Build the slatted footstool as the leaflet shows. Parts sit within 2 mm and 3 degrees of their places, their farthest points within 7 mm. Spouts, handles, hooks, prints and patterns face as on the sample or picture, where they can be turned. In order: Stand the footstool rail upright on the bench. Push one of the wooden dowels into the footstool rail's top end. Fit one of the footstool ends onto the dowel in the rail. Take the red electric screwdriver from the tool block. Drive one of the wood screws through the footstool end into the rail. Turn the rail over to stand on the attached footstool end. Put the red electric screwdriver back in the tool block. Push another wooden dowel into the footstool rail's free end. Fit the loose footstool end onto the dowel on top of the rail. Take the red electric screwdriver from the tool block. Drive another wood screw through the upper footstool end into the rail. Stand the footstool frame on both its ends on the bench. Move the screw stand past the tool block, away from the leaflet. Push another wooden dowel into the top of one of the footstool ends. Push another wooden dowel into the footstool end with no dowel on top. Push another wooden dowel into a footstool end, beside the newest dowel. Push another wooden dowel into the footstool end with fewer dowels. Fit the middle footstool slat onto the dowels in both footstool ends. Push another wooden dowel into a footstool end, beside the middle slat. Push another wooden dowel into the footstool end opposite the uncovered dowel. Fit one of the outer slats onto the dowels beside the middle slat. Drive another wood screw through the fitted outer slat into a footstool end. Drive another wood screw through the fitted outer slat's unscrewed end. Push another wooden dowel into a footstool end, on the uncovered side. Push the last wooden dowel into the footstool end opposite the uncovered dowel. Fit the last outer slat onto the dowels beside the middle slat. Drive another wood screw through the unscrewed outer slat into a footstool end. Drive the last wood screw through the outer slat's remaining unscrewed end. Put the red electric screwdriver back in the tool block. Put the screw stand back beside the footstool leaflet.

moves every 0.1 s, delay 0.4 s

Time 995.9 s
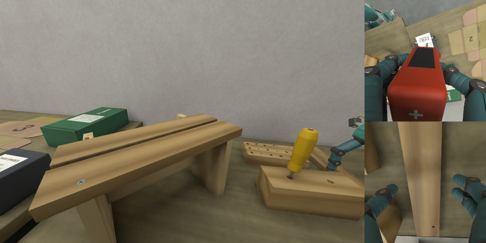C522 R620565322492600501597508479084t500449645i512550647m488550647e625469255 L389466291503600496416505554034t500523643i512472647m488472647e369439228 E500522

hold
hold
R500500499
hold
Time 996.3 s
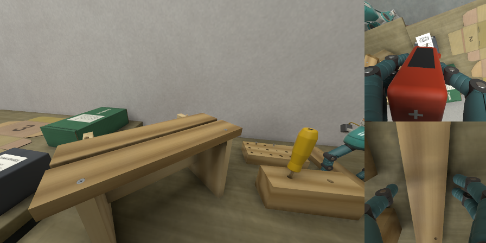C522 R619570323492600501598508480084t500449645i512550647m488550647e623472259 L389465291503600496416505554034t500523643i512472647m488472647e369439228 E500522

Rt500506500i500496500m500497500
Rt500514500i500488500m500489500
Rt500513500m500489500
Rt500508500i500488500m500489500
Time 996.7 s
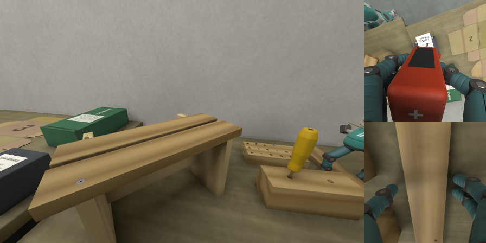C522 R620571324492600502598508480084t500449645i512550647m488550647e622473259 L389465291503600496416505554034t500523643i512472647m488472647e369439228 E500522

Rt500506500i500488500m500488500
Rt500510500i500493500m500488500
Rt500513497i500491498m500491498
Rt500533489i500477494m500479494
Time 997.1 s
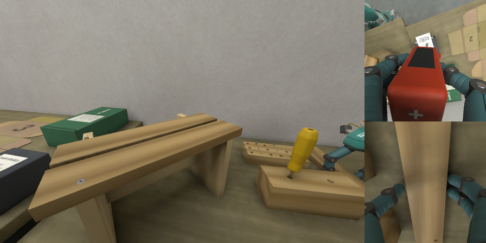C522 R620571323492600502598508480063t500461646i512540647m488541647e622473259 L389465291503600496416505554034t500523643i512472647m488472647e369439228 E500522

Rt500548477i500463487m500464487
Rt500548476i500461486m500462486
Rt500549475i500458484m500459485
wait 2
R500496500
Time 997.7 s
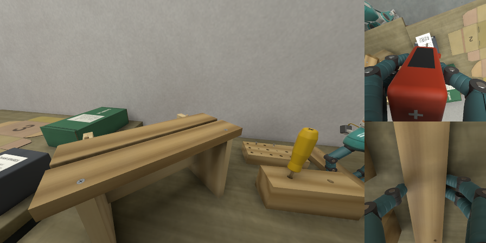C522 R619571323492600502598508480053t500465645i512535647m488535647e622473259 L389465291503600496416505554034t500523643i512472647m488472647e369439228 E500522

R500490500
R499486499500499500500
R500477501500498500500t500542478i500462486m500463486
R500465501500494499500
R500456500500489499500
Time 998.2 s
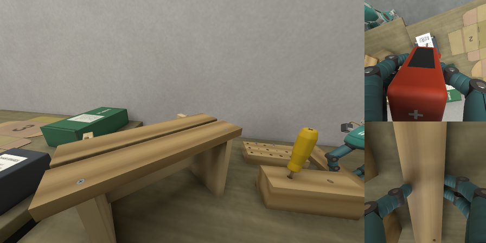C522 R620569324492600502598508480044t500471643i512533646m488533646e623472259 L389465290503600496416505554034t500523643i512472647m488472647e369439228 E500522

R500449500500486499500t500541479i500464487m500464487
R500447500500484500500e503474491
R499447500500484500500i500465487m500465487
R499447500500484499500
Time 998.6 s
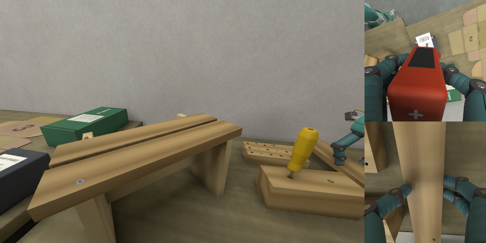C522 R619558323493600501599507486044t500471643i512532646m488532646e624466256 L389465291503600496416505554034t500523643i512472647m488472647e369439228 E500522

R498446500500483499500
R495449500500483500500
R482459499500482500500t500540480m500466488
R468472498500481500500
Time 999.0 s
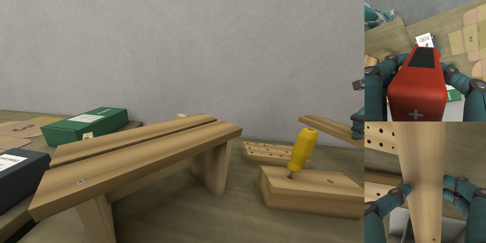C522 R619535323494600500599506510044t500470643i512532646m488532646e626456252 L389465290503600496416505554034t500523643i512472647m488472647e369439228 E500522

R457486498500482500500e494490505
R449495497500483500500e492493509
R446499497499484500500e490496512
R446499497499484500500e487496515
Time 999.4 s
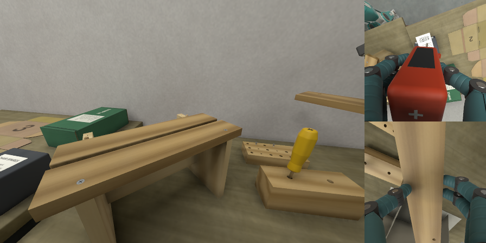C522 R616517323495600500594505533044t500470643i512532646m488532646e626449249 L389465291503600496416505554034t500523643i512472647m488472647e369439228 E500522

R447500496499484500500e486497517
R445499497500483500500e484497518
R447501497500483500500e481499521
R447498497500483501500e479498521
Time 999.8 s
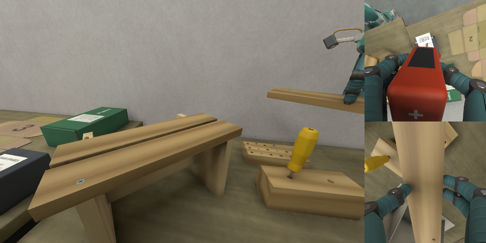C522 R592513322496600498581505559044t500470643i512532646m488532646e623446252 L389465290503600496416505554034t500523643i512472647m488472647e369439228 E500522

R447500496499484501500e476499522
R447500497499484500500e473499523
R446498497500483500500e470499522
R446500496500483500500e468501522
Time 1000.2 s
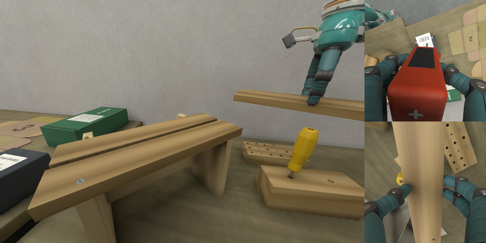C522 R569513320497600497563504577044t500470643i512532646m488532646e616445260 L389465290503600496416505554034t500523643i512472647m488472647e369439228 E500522

R446498497500484501500e465500521
R447500497499484500500e463502521
R446499497500483500500e460502519
R447499497500483500500i500466488e459502516
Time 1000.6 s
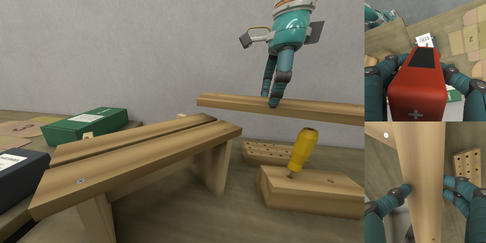C522 R545514318498600495542505591044t500470643i512532646m488532646e604445271 L389465290503600496416505554034t500523643i512472647m488472647e369439228 E500522

R447498497500484501500e456502513
R447500496500484501500e454504512
R446499496500483500500e452504509
R447500496500483500500e450506507
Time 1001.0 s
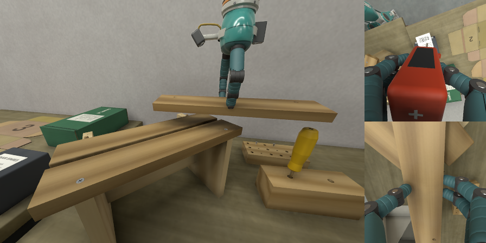C522 R522513317500600494518505598044t500470643i512532646m488532646e588445280 L389465291503600496416505554034t500523643i512472647m488472647e369439228 E500522

R446498497500484500500e448505502
R447498497500484500500e446506498
R446500496500483500500e444508495
R447500497500483501500e443509490
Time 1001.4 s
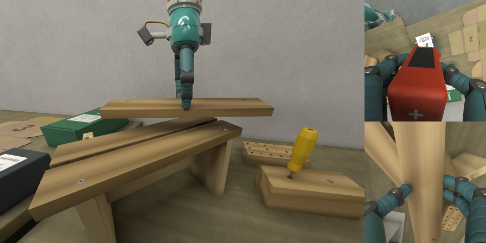C522 R498514315501600494493506600044t500470643i512532646m488532646e568447285 L389465291503600496416505554034t500523643i512472647m488472647e369439228 E500522

R449503499500484501500e442513485
R454505502501484500500e441516479
R466515504500486500500e449521479
R480519508500489501500
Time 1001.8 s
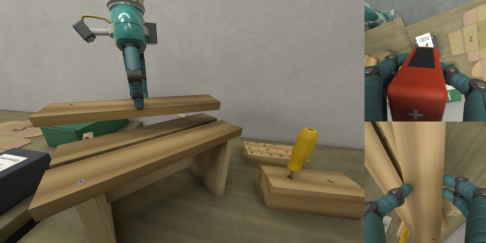C522 R475514314503600493468507594044t500470643i512532646m488532646e544450285 L389465291503600496416505554034t500523643i512472647m488472647e369439228 E500522

R492514508500494500500
hold
hold
R501499501501500501500
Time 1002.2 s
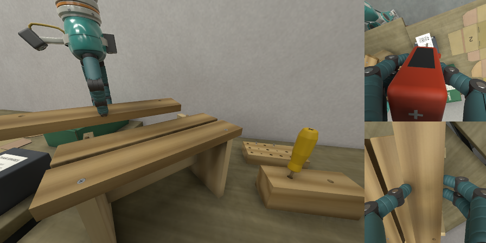C522 R458518314504600493448508585044t500470643i512532646m488532646e519457276 L389465291503600496416505554034t500523643i512472647m488472647e370439228 E500522

hold
R500499500
R500499500
R505499502500500499500
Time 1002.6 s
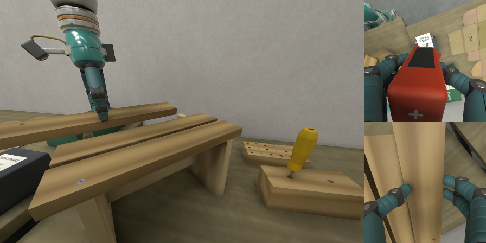C522 R456521316504600494445508583044t500470643i512532646m488532646e512461273 L389465290503600496416505554034t500523643i512472647m488472647e369439228 E500522

R511499505499500499500
R519499509498501499500
R524499511498501498500
R526500513498500498500
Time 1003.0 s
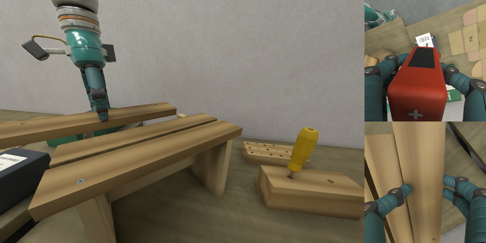C522 R457521316504600494445507583044t500470643i512532646m488532646e514461273 L389465291503600496416505554034t500523643i512472647m488472647e369439228 E500522

R525500513498500498500
R520503510
R513505506
R507504503500500499500
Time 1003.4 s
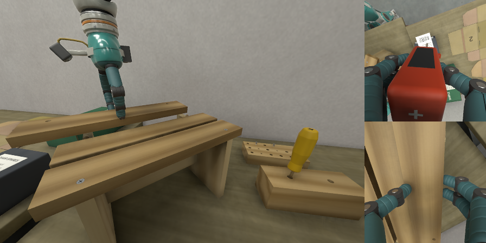C522 R465521320506599492446510583044t500470643i512532646m488532646e518461276 L389465291503600496416505554034t500523643i512472647m488472647e369439228 E500522

hold
R500500499
hold
hold
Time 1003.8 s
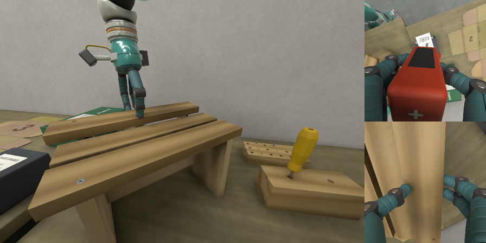C522 R472523324507599490446512583044t500470643i512532646m488532646e524462279 L389465291503600496416505554034t500523643i512472647m488472647e369439228 E500522

R499499500499501500500
R498499500
hold
hold
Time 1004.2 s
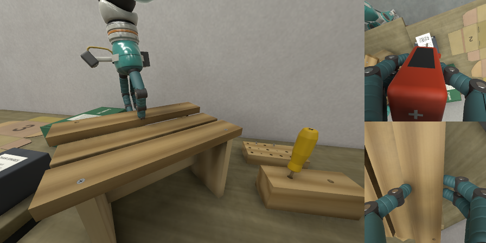C522 R473523324508599490446513583044t500470643i512532646m488532646e524462279 L389465291503600496416505554034t500523643i512472647m488472647e369439228 E500522

hold
hold
R500501500
R501503500500499500500
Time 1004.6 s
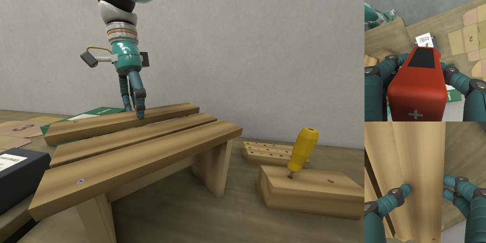C522 R472523324508599489447513583044t500470643i512532646m488532646e522463278 L389465291503600496416505554034t500523643i512472647m488472647e369439228 E500522

R501504500
R501504501
R500504500
R500504500
R500504500
hold
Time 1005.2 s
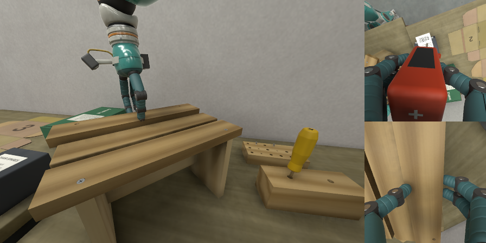C522 R473524324508599489446513583044t500470643i512532646m488532646e522464279 L389465291503600496416505554034t500523643i512472647m488472647e369439228 E500522

Rt500541479
hold
hold
R499503500t500532486i500474492m500474492
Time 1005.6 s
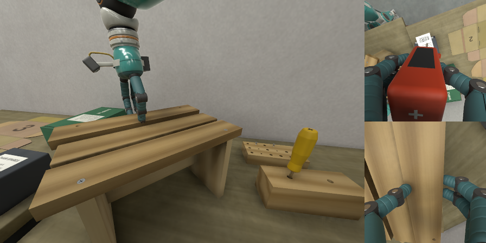C522 R473525325508599489446513583044t500470643i512532646m488532646e521464278 L389465290503600496416505554034t500523643i512472647m488472647e369439228 E500522

R499502500t500512497i500491499m500491499
R499501501t500499500i500501500m500501500
Rt500498500i500502500m500502500
R499500501t500497500i500503500m500503500
R499499501t500496500i500505500m500505500
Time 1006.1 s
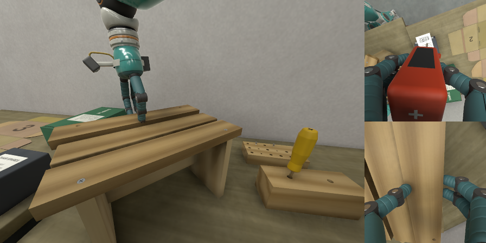C522 R473525325508599489446514583044t500470643i512532646m488532646e521465278 L389465291503600496416505554034t500523643i512472647m488472647e369439228 E500522

R499497500t500491501i500506500m500506500
R500496499t500490502
Rt500490502
Rt500496501
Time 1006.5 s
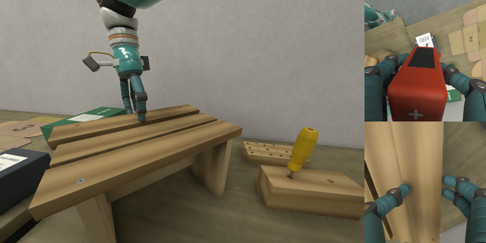C522 R472525325508599489446514583048t500468643i512534646m488534646e520465278 L389465291503600496416505554034t500523643i512472647m488472647e369439228 E500522

Rt500500501
Rt500502500
R500499500t500497500i500506500m500505500
R501496500t500494500i500508500m500508500
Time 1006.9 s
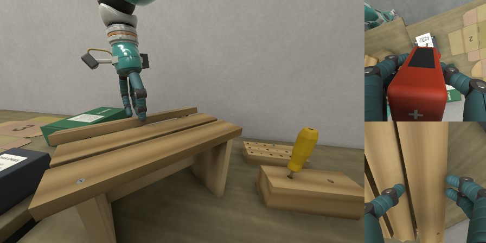C522 R472524325508599489446513583063t500458645i512539646m488539646e520464278 L389465291503600496416505554034t500523643i512472647m488472647e369439228 E500522

R501492500m500507500
R503487499499501500500
R506483498498502500500
R516479495497504500500
R526477493496506499500
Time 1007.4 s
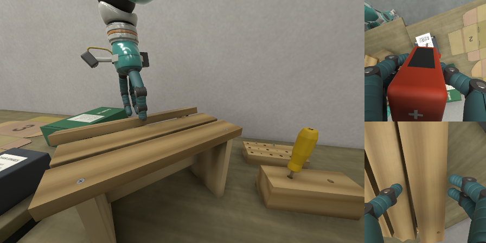C522 R472523325508599489446513583073t500454646i512545646m488544646e520464278 L389465291503600496416505554034t500523643i512472647m488472647e369439228 E500522

R535476491495508499500
R538477490494509499500e545482511
R533480491494508499500
R524485492496506499500
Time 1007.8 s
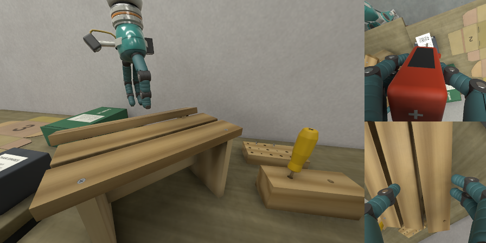C522 R477515323508599486450516585077t500452646i512547646m488547646e526459280 L389465291503600496416505554034t500523643i512472647m488472647e369439228 E500522

R513493495497503499500
hold
hold
hold
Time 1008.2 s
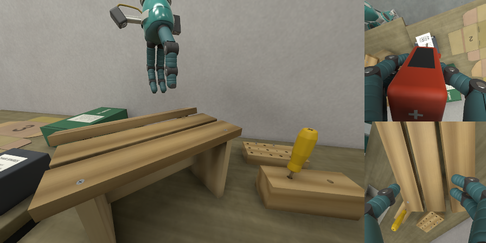C522 R491506319507597478460523589077t500452646i512547646m488547646e544452285 L389465290503600496416505554034t500523643i512472647m488472647e369439228 E500522

B500500501
B504498511
B510496528
B517493546
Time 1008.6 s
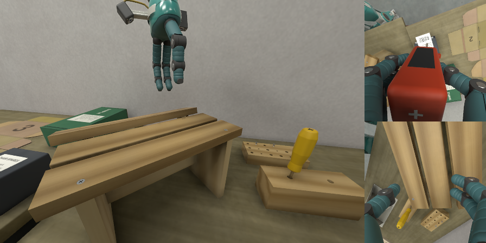C522 R494504319508597476462525589077t500452646i512547646m488547646e548451285 L389465291503600496416505554034t500523643i512472647m488472647e369439228 E500522

B520492555
B520492555
R500500500 B517493545
B510495528
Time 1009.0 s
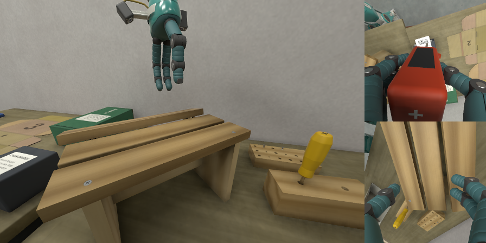C522 R494504319508597476462525589077t500452646i512547646m488547646e549451284 L389465290503600497416505554034t500523643i512472647m488472647e369439230 E500522

hold
hold
hold
hold
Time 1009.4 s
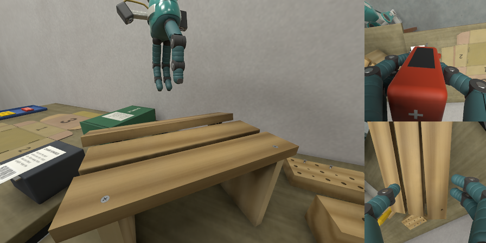C522 R494504319508597476462525589077t500452646i512547646m488547646e548451284 L389465291503600496416505554034t500523643i512472647m488472647e369439228 E500522

hold
hold
hold
hold
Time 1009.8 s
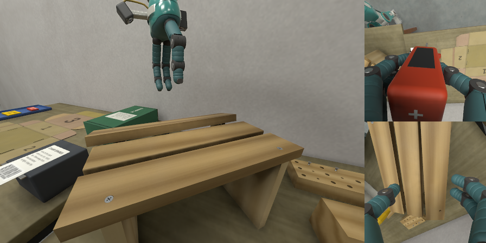C522 R494504319508597476462525589077t500452646i512547646m488547646e547451286 L389465290503600496416505554034t500523643i512472647m488472647e369439228 E500522

R500508500
R500516500
R500525500
R500528500
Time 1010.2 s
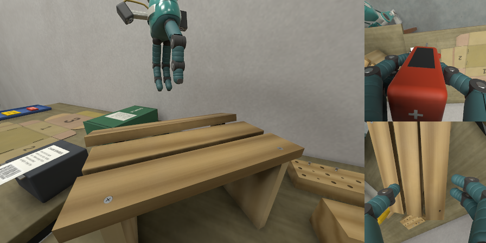C522 R494504319508597476462525589077t500452646i512547646m488547646e548451285 L389465291503600496416505554034t500523643i512472647m488472647e369439228 E500522

R500526499
R500519499501499500500
R500510500
hold
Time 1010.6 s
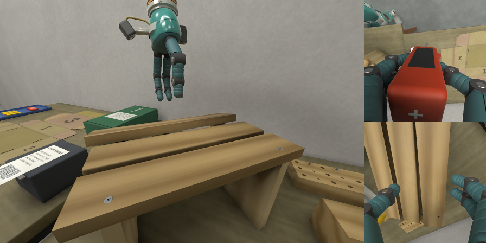C522 R494512319508597476462525589077t500452646i512547646m488547646e548455286 L389465291503600496416505554034t500523643i512472647m488472647e369439228 E500522

hold
R499504502500501499500
R498508503
R498511502499501500500
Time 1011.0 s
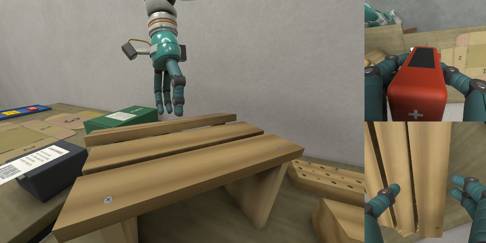C522 R493519319508597477461525589077t500452646i512547646m488547646e549459287 L389465291503600496416505554034t500523643i512472647m488472647e369439228 E500522

R499513501
R500511500
R501508499500500499500
R501506499
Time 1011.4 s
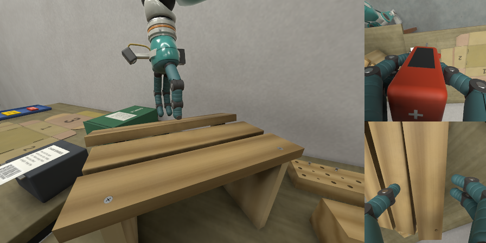C522 R493521319508597476462525589077t500452646i512547646m488547646e547460287 L389465291503600496416505554034t500523643i512472647m488472647e369439228 E500522

R501504499
R500502499
hold
hold
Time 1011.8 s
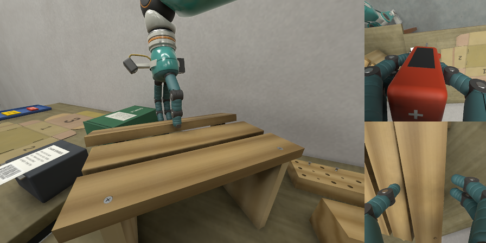C522 R493526319509597475463526589077t500452646i512547646m488547646e546463287 L389465291503600496416505554034t500523643i512472647m488472647e369439228 E500522

hold
R502501500t500509500i500491500m500491500
R503502501t500512500i500487500m500488500
R503502501t500511500m500488500
Rt500511499i500488500m500488500
Rt500504499i500498500m500498500
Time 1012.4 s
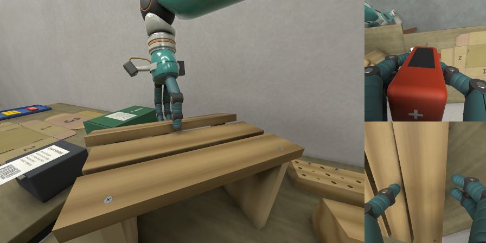C522 R493527319509597475463526589077t500452646i512547646m488547646e547464287 L389465291503600496416505554034t500523643i512472647m488472647e369439228 E500522

Rt500523494i500484497m500484497
Rt500541483i500469491m500470491
Rt500549476i500461486m500461486
Rt500547477
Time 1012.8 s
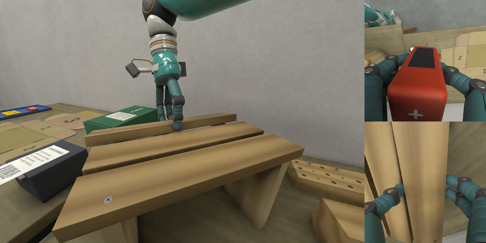C522 R494527319509597475463526589057t500462646i512536646m488537646e547464287 L389465291503600496416505554034t500523643i512472647m488472647e369439228 E500522

Rt500548475i500458484m500458484
Rt500548476
hold
hold
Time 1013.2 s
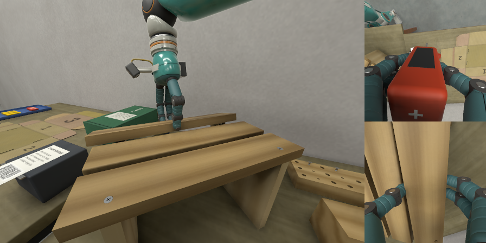C522 R494527319509597475463526589053t500465645i512535646m488536646e547464287 L389465291503600496416505554034t500523643i512472647m488472647e369439228 E500522

R500497500501500501500
R500495500502500501500e505492500
R502495500505501502500
R503496499507501503500
R504497499509501504500
R503497500509501504500
R503498500509501504500
